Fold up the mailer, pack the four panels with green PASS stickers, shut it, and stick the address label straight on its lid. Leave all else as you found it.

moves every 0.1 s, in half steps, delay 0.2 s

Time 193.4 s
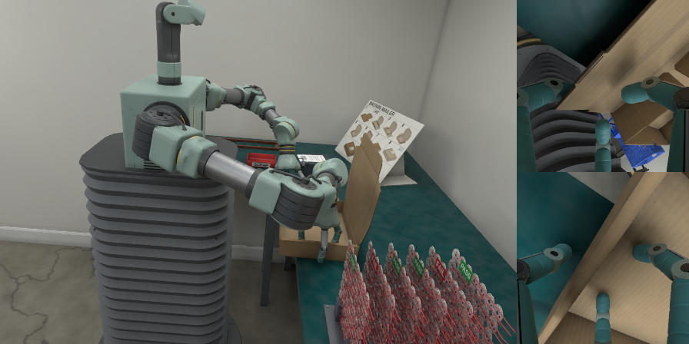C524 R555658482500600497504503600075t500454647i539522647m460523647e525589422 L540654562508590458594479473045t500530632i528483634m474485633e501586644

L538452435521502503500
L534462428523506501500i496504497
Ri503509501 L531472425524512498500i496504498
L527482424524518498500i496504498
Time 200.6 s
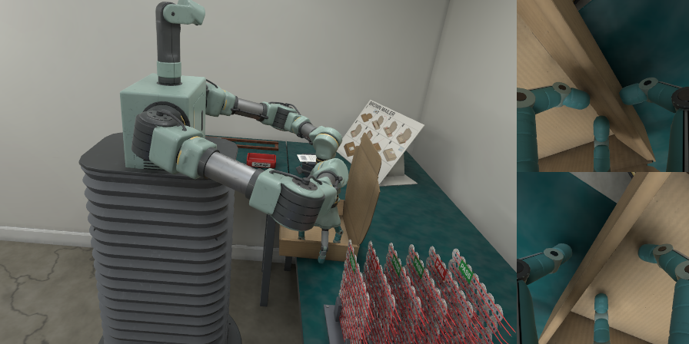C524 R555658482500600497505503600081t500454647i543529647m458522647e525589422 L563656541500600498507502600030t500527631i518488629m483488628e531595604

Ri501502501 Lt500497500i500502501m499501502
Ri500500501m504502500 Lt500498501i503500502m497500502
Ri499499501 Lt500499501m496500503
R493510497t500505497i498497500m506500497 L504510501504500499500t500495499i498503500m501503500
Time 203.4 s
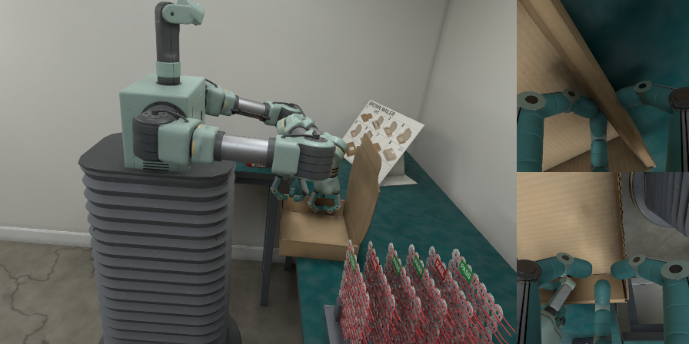C524 R535640527510599504424505565016t500480633i514508633m490505633e536575455 L567659542501599511507489599015t500523631i509490625m494491623e534593597

R511514573t500505500i495497500m505497500
R510514551t500505499i495497499 L506520507
R511516538t500505499i495497499
R512516532t500505499i495497499
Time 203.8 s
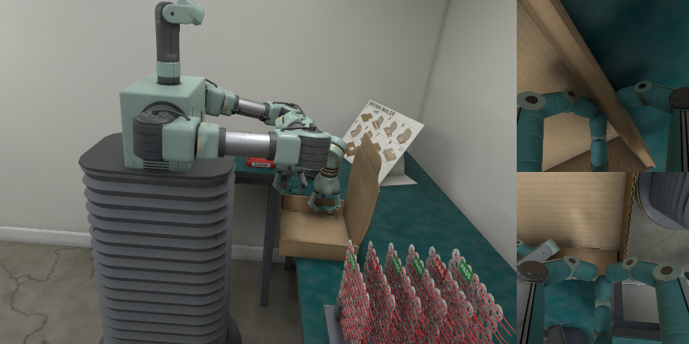C524 R537643541511599504418506557004t500486633i509505633m495503633e536576469 L567659542501599511507489599015t500523631i509490625m494491623e534593597

R511514528t500505500i495498499
R509510520t500505500
Rt500505500
Rt500502499i496498497m504498497
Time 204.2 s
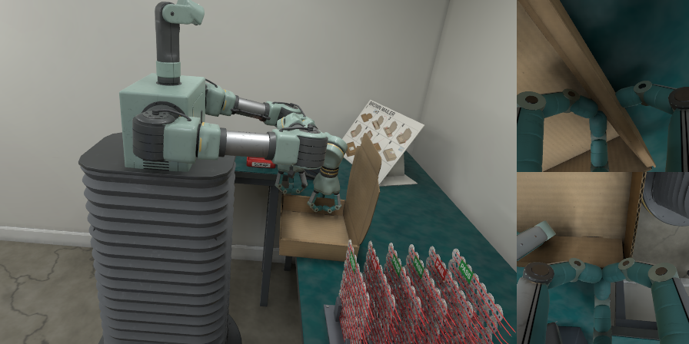C524 R539645546511599505418506557000t500491633i507504634m494503634e535578474 L567659542501599511507489599015t500523631i509490625m494491623e534593597

Rt500503498i494496496m505497496
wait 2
Rt500503498
hold
R502500500
R504500499t500502498m505498496
Ri495497496
R502500500
hold
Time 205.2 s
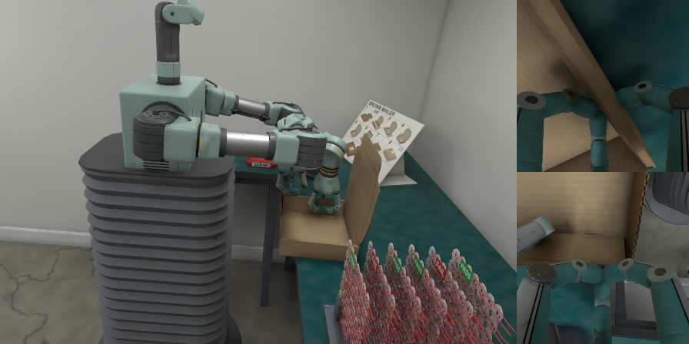C524 R539646546511599505418506557000t500492633i507504634m494503634e535579474 L567659542501599511507489599015t500523631i509490625m494491623e534593597

hold
Rm505499496 L506518507496502501500
L506514507490502502500
Rt500502498 L504510507486502501500
L504506507484502502500
L504502507484500502500i486513488m511512491
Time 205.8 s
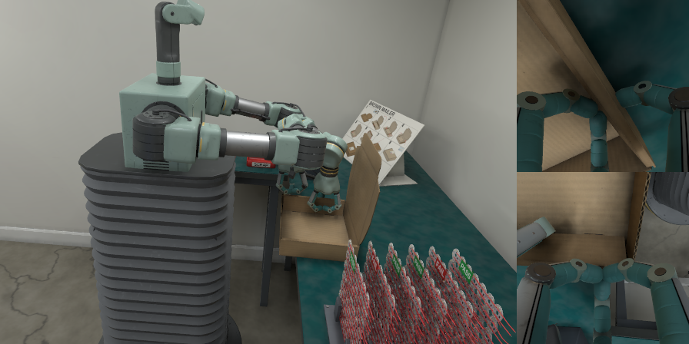C524 R539646546511599505418506557000t500492633i507504634m494503634e535579474 L567659542501600508507492599015t500522631i509490625m494491624e533594599

L502498508484500502500
L501498506488500501500
L499498504492502500500
Lt500481487m511513488
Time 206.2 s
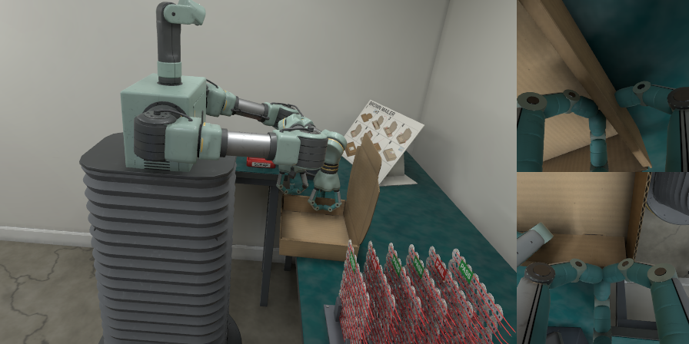C524 R540646546511599505418506557000t500491633i506504634m494503634e535578474 L568658542500600498508502600014t500521631i508490626m494490626e531596604

L499500502498500500500
hold
hold
Rm505499497 L498498499502500501500t500481488m512512487
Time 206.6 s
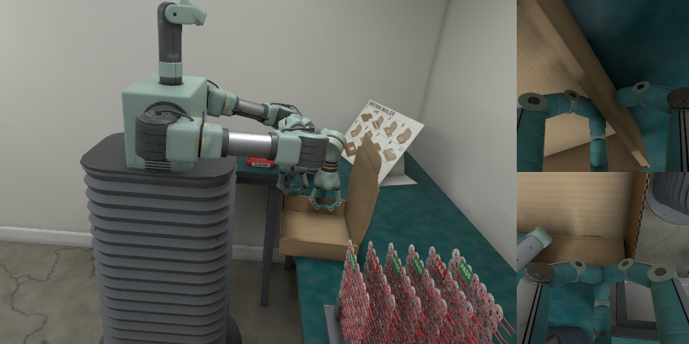C524 R540646547511599505418506557000t500491633i506504634m494503634e535578474 L568658542500600496508504600014t500521631i507490627m494490626e530596604

L500496498506502501500t500486492i493509492m505509493
L503496495510502500500t500499498i507501502m492501502
L505494495512502499500t500509502i518495505m481494506
L504494493512500499500t500511502i522493506m478493506
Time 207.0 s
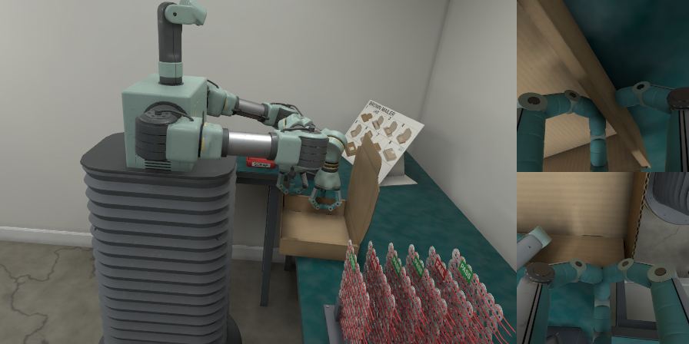C524 R540646547511599505418506557000t500491633i506504634m494503634e535578474 L568658542500600499509501600014t500522632i507490627m494490626e531595603

L503496493512500499500t500511502i520492505m479492505
Ri496497497 L501500496512500499500t500505501i515495503m484496503
L501502496512500497500t500500499i510498501m489498502
L499504496512500499500
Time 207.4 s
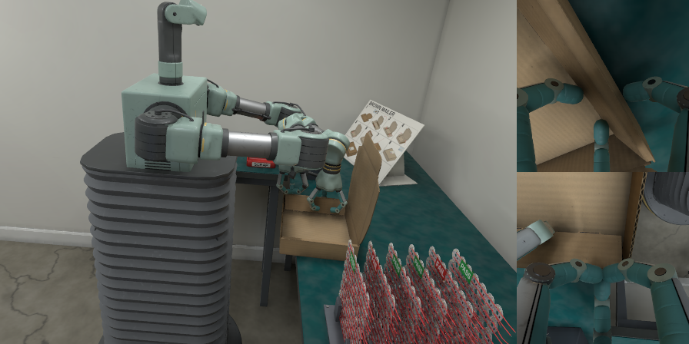C524 R540646546511599505418506557000t500491633i507504634m494503634e535578474 L569658541500600506509494599053t500534634i530482633m471482632e533593599

Rm504499497 L499506496510500500500t500498499i498501500m497501501
L499506496510500500500i495502500m500502501
L499506496i494502500m502503501
L500502498506500499500t500501501i495502499m505503500
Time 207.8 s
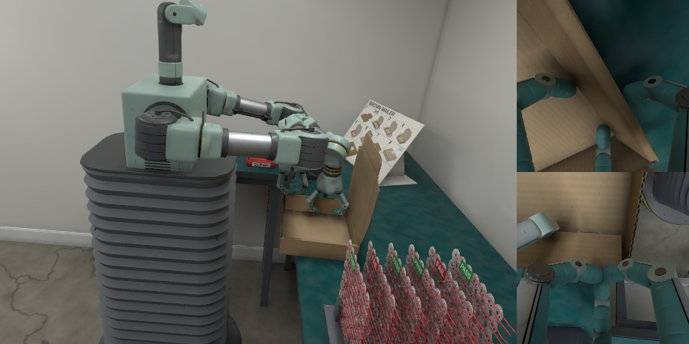C524 R540646547511599505418506557000t500491633i507503634m494503634e535578474 L569659541501599512509488599056t500532633i532482633m466481633e535592595

Lt500498500i493503498m510504498
Lt500495499i491505497m513506496
Lt500492497i489506495m514507494
Lt500494498i493505497m508506496
